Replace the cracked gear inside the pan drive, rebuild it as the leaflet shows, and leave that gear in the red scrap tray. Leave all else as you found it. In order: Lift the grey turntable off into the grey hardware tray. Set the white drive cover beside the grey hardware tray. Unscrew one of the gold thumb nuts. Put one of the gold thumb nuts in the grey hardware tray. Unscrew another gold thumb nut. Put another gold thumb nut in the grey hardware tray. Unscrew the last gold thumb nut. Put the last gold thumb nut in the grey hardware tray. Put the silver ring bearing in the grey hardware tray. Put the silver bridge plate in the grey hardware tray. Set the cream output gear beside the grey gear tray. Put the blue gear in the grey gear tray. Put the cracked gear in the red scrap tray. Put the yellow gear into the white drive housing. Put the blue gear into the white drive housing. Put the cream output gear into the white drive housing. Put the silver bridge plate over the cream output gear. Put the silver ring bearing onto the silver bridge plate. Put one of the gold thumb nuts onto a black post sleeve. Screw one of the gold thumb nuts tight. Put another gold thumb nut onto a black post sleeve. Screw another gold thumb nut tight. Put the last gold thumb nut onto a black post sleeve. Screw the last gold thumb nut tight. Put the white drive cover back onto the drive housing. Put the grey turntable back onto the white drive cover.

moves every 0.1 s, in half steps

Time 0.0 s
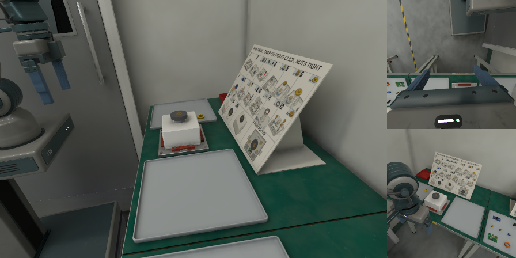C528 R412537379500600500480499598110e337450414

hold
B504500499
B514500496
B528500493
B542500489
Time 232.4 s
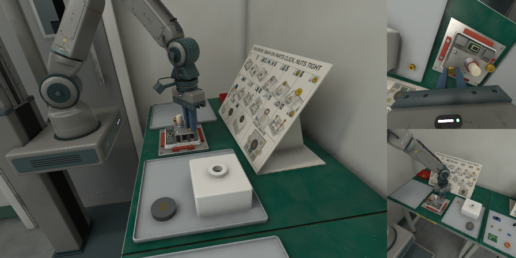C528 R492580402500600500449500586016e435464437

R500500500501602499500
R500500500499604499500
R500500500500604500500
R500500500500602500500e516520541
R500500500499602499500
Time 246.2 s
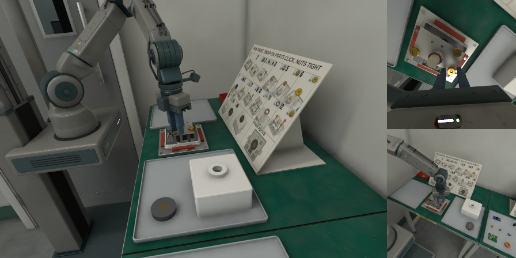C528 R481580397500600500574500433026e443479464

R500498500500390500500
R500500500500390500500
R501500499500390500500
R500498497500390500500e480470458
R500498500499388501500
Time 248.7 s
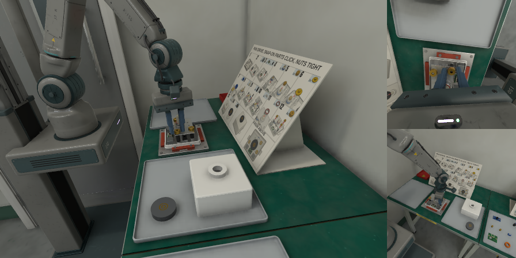C528 R481579397500600500405500468017e425458424

hold
hold
R500500500500508500500
R500500500500546500500
R500500500500588500500
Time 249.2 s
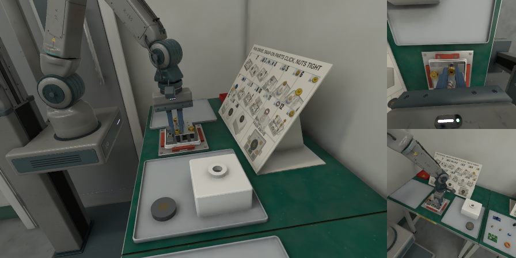C528 R481579397500600499400500491016e425458425

R500500500501608499500e511504528
R500500500501610499500
R500500500500610500500
R500500500500610500500
R501500499500610500500
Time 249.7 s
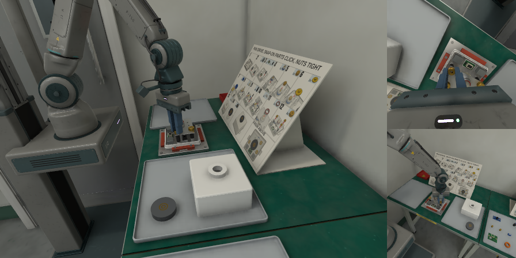C528 R481579397499600500442500581016e428459432

R501500499500612500500e514510534
R501500499499612499500
R501500499499610499500
R501500499500610497500e516516538
R501500499500610497500
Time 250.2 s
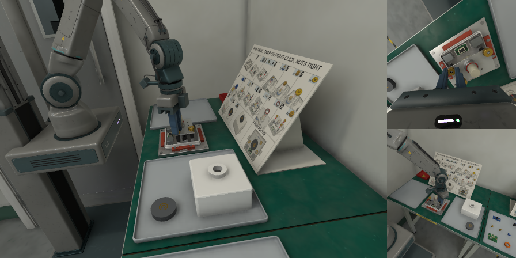C528 R481579398500600500541500591016e432463442

R501500499499610499500
R501500499500610500500
R501500499500612500500e523528548
R500500497499612499500
R500500497499610499500
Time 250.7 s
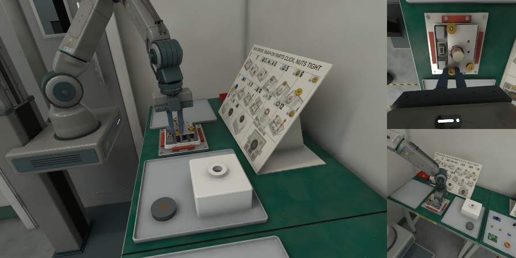C528 R481579398500600500599500510016e437469453

R500500497500610500500e526538548
R500500497500610500500
R500500497499610499500
R500500497499612499500e523546545
R500500497499608499500
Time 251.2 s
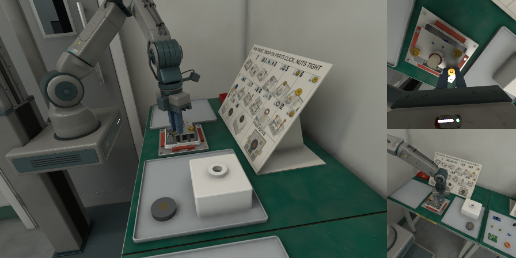C528 R481579398500600501559501419016e443480465

R500500497500582500500
R499500499500552500510
R499500499499526501500
hold
R500502500500502500500
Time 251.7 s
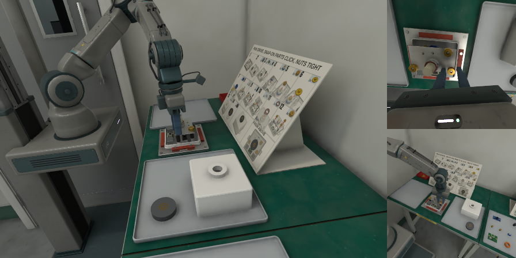C528 R481579397500600500528500404026e446485469

hold
R500500500
hold
R500500500500492500500
R500500500500452500500e491484489
R500500500500412500500
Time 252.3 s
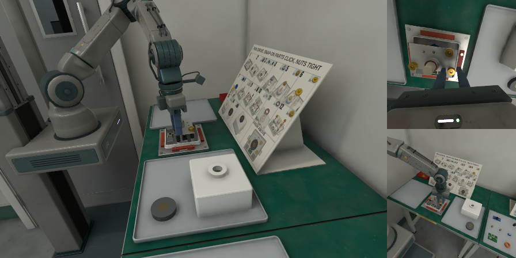C528 R481580397500600500542500409026e445484468

R499498499500394500500
R499498499499390501500e477458460
R500500500499388501500
R500500500500388500500e480462458
R499500499500390500500
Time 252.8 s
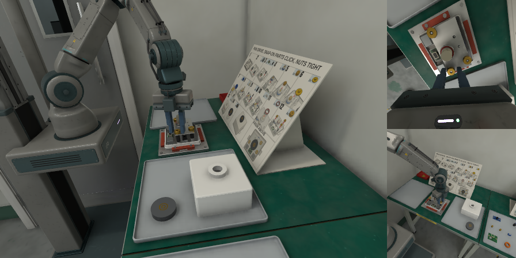C528 R481580397500600500599500489026e439472457

R500500500500390500500
R500498500500390500500
R501498499499390501500e480476458
R500500500499390501500
R500500500499390501500
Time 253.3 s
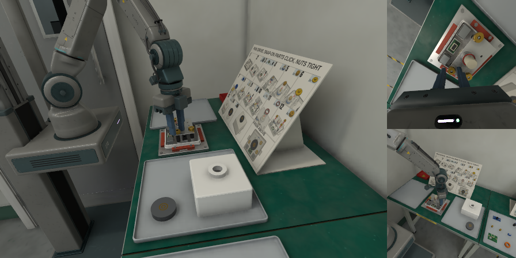C528 R481580398500600500559500580026e433464445

R499498499500390500500e484484462
R500500500501390501500
R500500503500390503500
R500500500500390500500
R499500499500390500500
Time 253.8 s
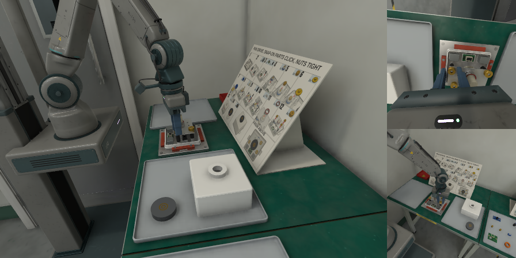C528 R481579398500600500461500592026e429460434

R499500499500390500500e490492473
R501500499500390500500
R500500500500390500500
R500500500500390500500
R500498500500394500500
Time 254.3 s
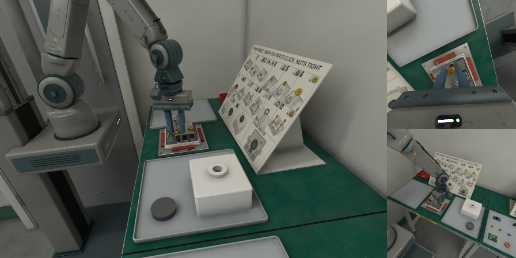C528 R481579397500600500401500513026e426458427

R500498500499418499500
R500500500499446499500
R499500501500472500500
R500500500
hold
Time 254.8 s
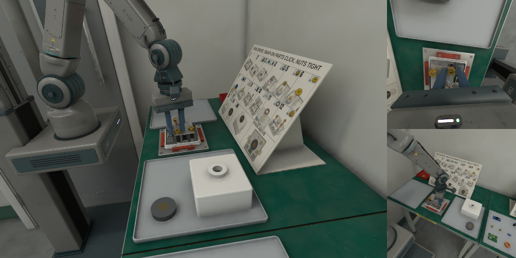C528 R481579397500600500405500467026e425458423

R500500500500502500474
hold
hold
hold
R500500500500508500500
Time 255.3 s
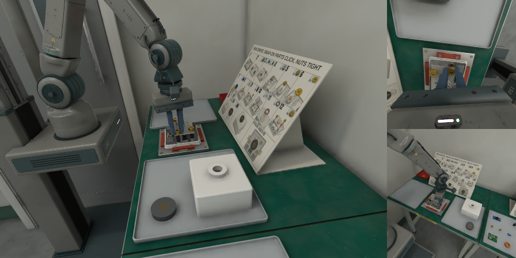C528 R481579397500600500405500469016e425458423

R500500500500546500500e506504517
R500500500500588500500
R500500500500606500500
R500500500500610500500
R500500500500610500500
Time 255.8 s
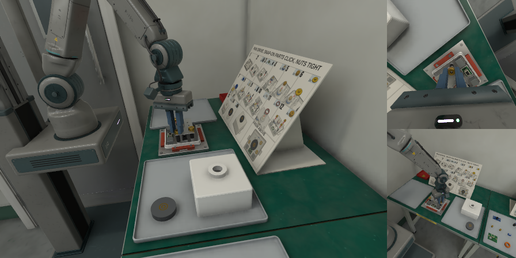C528 R481579397500600500414500551016e427459429

R500500500501610499500e513508533
R501500499501612499500
R501500499500612500500
R501500499500610500500
R501500499500610500500
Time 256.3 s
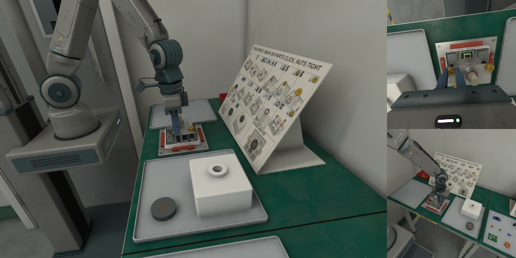C528 R481579398499600500501500600016e430461437

R501500499500610500500e517516540
R501500499499610499500
R501500499499612499500
R501500499499612499500e521524547
R501500499499610499500
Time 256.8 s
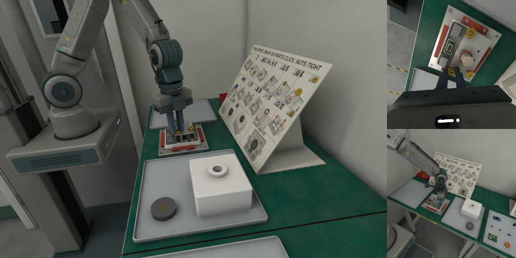C528 R481580398499600500587500550016e435466449

R500500497499610499500
R500500497499610499500e524536547
R500500497499610499500
R500500497499610499500
R500500497499612499500e524544544
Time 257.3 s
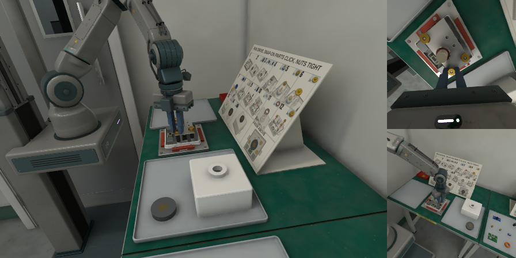C528 R481580398500600501587501450016e441475461

R500500497499612499500
R500500497499606499500
R500500497499582499500e518538530
R499500499499554499510
R499500499500526500500
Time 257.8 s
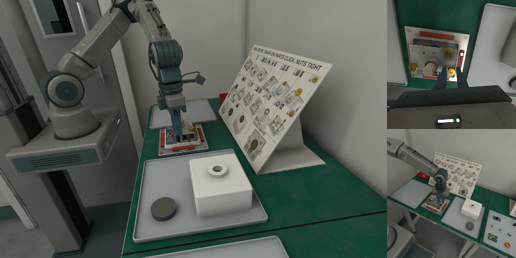C528 R481580397500600500529500404026e446485469

R499500499500508500500
hold
R500502500500492500500
R500500500500454500500
R500500500500412500500
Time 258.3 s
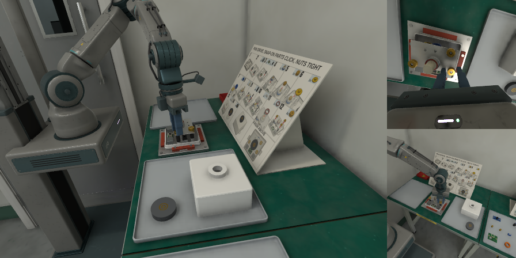C528 R481580397500600500550500413026e445484468

R499498499499392501500e479460468
R499500499499390501500
R500500500500390500500
R499498499500388500500e476460456
R500498500500388500500
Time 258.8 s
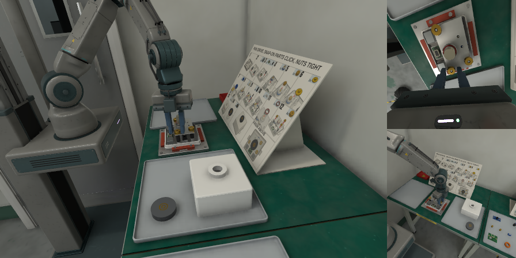C528 R481580397500600500600500500026e439472457

R501500501499390501500
R499500499499390501500
R499500499500390500500e482476459
R500500500500390500500
R500500500499390501500
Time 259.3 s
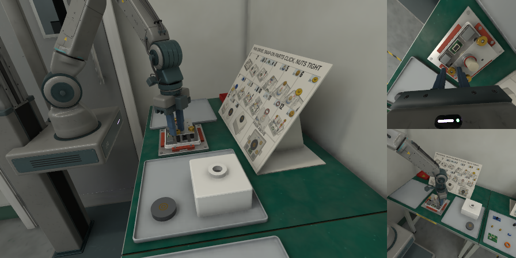C528 R481580397500600500551500586026e433465445

R500498500499390501500
R501498499500390500500
R500500500501390501500e489488466
R500500500499390501500
R500500500499390501500
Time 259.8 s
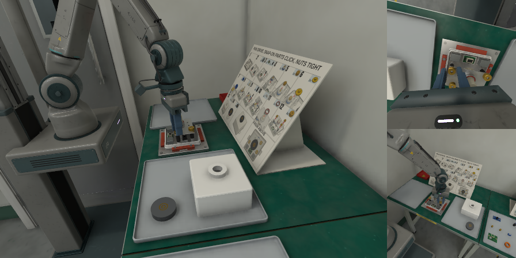C528 R481580398500600499451500587026e429460435

R499500499500390500500
R500500500500390500500
R499500501500390500500e491494477
R500500500500390500500
R501500499499394501500
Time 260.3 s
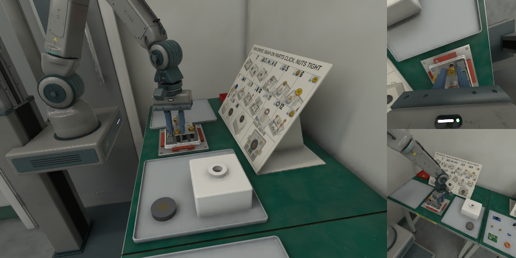C528 R481580397500600500400500502026e427458427

R501498499499418501500
R500498500500446500500
R499500501500474500500
R500500500500492500500
hold
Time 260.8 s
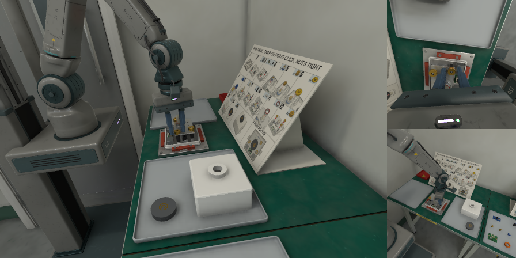C528 R481579397500600500405500468026e425458424

R500500500500500500474
hold
hold
hold
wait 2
R500500500501544499500
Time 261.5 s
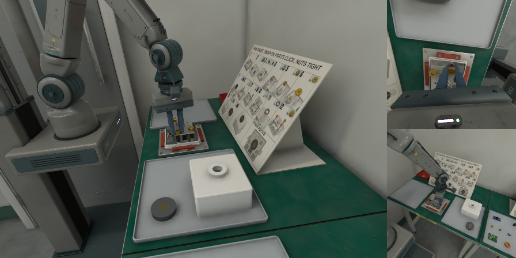C528 R481579397500600500404500471016e426458424

R500500500501588499500
R500500500500602500500
R500500500500602500500e510506530
R500500500500604500500
R500500500499604499500
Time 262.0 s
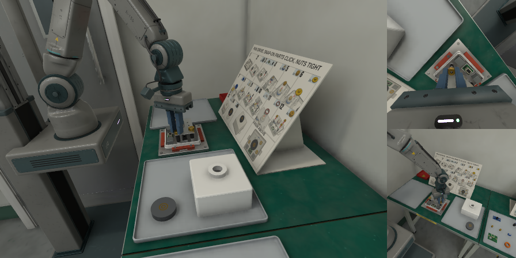C528 R481580397500600500422500562016e428459430

R500500500499602499500
R503500500501602499500e513510533
R503500500500604497500
R501500499499604499500
R501500499500602500500
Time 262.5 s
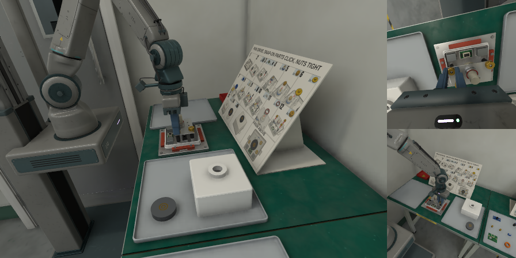C528 R481580398499600500507500600016e431462438

R501500499500602500500
R503500497499604499500e518518541
R503500497499604499500
R503500497499602499500
R503500497499602499500e520526542
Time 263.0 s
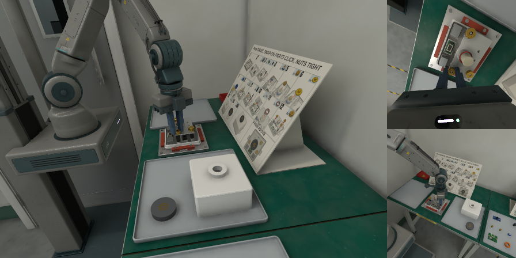C528 R481580398499600501586500550016e435466448

R503500497499604499500
R500500497499604499500
R500500497499602499500e523534545
R500500497499602499500
R500500497499604499500
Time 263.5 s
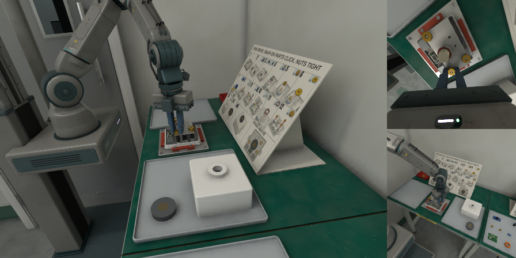C528 R481580398500600501590501457016e441475460

R500500497499600499500e521542541
R500500497499584499500
R500500497499566499500
R499500499499548499500
R499500499500536500500
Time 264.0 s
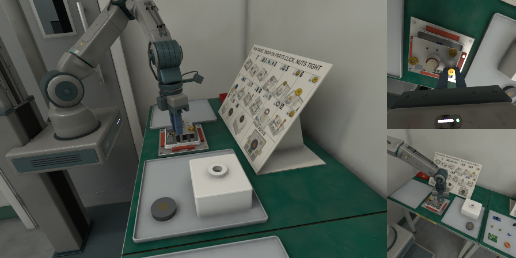C528 R481580398500600501546500411016e445483468

R499500499500530500500
R499500499500528500500
R499500499500528500500
R499500499500530500500
R499500499500530500500e507520513
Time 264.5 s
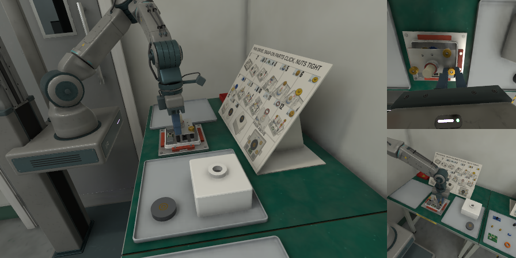C528 R481580398500600501520501402016e446486470

R499500499500530500500
R499500499500530500500
R499500499500528500500
R499500499500522500500
R499500499500514500500
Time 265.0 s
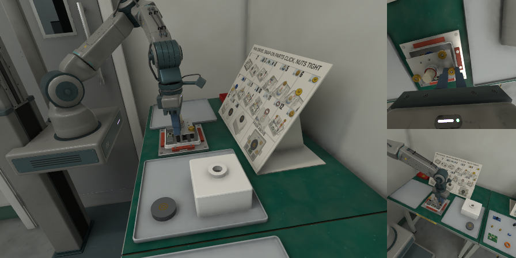C528 R481580397500600501497501400016e448489472

R499500499500512500500
R500500500500498500500
hold
hold
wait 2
R500500500500498500514
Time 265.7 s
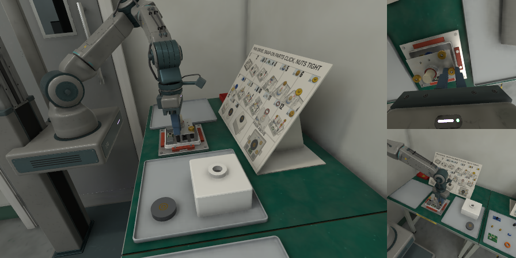C528 R481580397501600501497501400016e448489472

hold
hold
hold
hold
hold
R499480499
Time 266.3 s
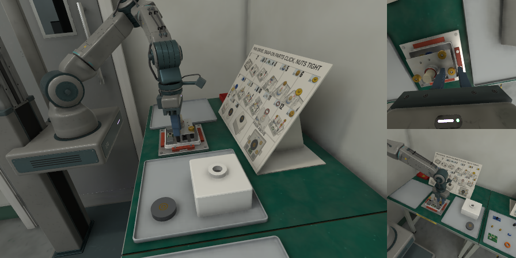C528 R481579397500600501498501400030e448489472

R499460499499500501500
R500450500
R501450499500496500524
R506460489500472500500
R511474475499446501500e497474469
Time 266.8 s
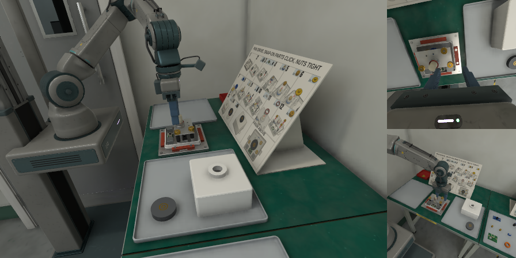C528 R482567396500600500512500401054e443484471

R524484453499422501500e510472442
R532486436501404501500e517468421
R537490424501396501500e521472408
R539496421500394500500e522482407
R541500422500394500500e522492409
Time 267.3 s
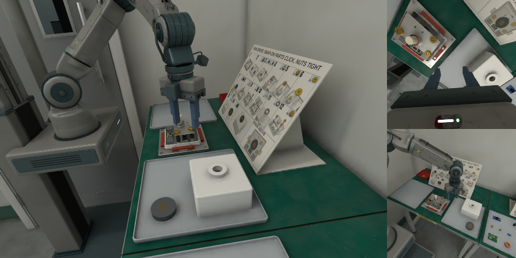C528 R491565377500600500586501449054e448477450

R539502421500396500500e524498411
R541506419500396500500e524504411
R539508421500394500500e524512414
R539512421500394500500e521518417
R538516425499394499500e520522418
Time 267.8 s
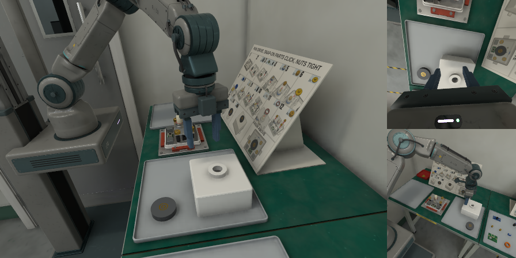C528 R502567356499600500589500545054e454479426

R532518436499396499500
R524520450500396500500
R517518466500394500500
R510516479500398500500
R507510490500412500500e494500477
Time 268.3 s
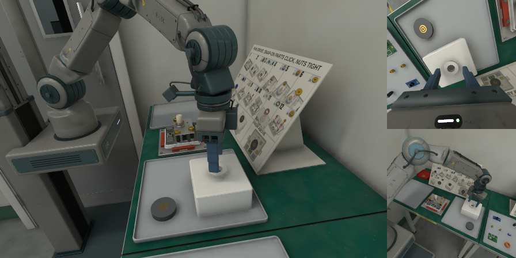C528 R508572345500600500514500599054e455483409

R504508496500432500500
R501508499500458500500
R499504499499480499500
hold
R499500501500498500500
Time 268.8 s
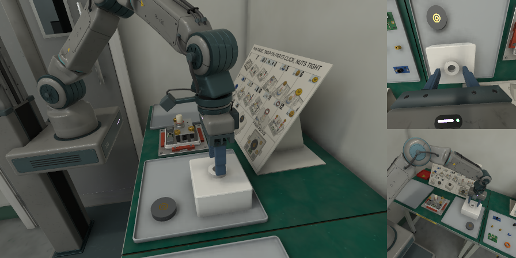C528 R508573345500600500486500599054e454482407

hold
R500500500
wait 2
R500512500
R500522500500502500500
R500520500
